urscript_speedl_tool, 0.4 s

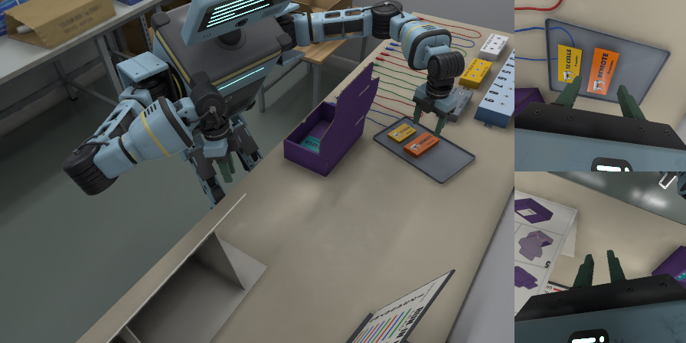R -123 739 710, 12 98 -15, 13 13 98, 26. L 461 823 952, -1 100 1, 60 1 -80, 66. Base. Camera 913, -5 72 69, 100 7 0

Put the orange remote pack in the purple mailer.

speedl(in_tool([0.000, 0.000, 0.000, 0.00, 0.00, 0.00]), a=5) # right
rq_move(196) # right
speedl(in_tool([-0.003, 0.003, 0.016, 0.00, 0.00, 0.00]), a=5) # left
rq_move(103) # left
set_base([0.000, 0.000, 0.000])
